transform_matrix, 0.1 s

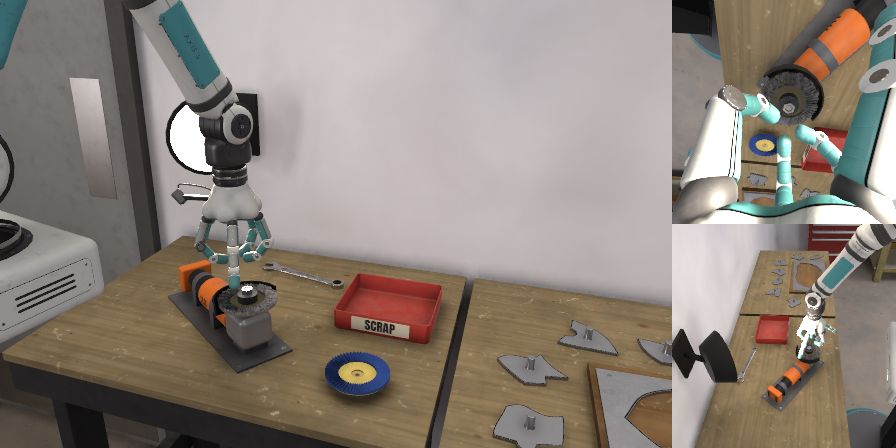R 458 -67 1053, 0 0 -100, 84 -54 0, 27, tips 0 -22 133, 112 -36 129, 13 17 133, -13 17 132, -112 -36 129. Base. Camera -221 -683 1480, 80 47 -37, 51 -86 0
matrix: 0.536 0.844 -0.001 0.458 0.844 -0.536 -0.001 -0.067 -0.001 -0.001 -1.000 1.053; gripper: 0.027; thumb: 0.000 -0.022 0.133; index: 0.112 -0.036 0.129; middle: 0.013 0.017 0.133; ring: -0.013 0.017 0.132; little: -0.112 -0.036 0.129
base: 0.000 0.000 0.000

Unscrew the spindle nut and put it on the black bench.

matrix: 0.772 0.636 -0.003 0.460 0.636 -0.772 -0.001 -0.069 -0.003 -0.001 -1.000 1.047; index: 0.113 -0.036 0.129; ring: -0.013 0.018 0.133; little: -0.113 -0.036 0.129
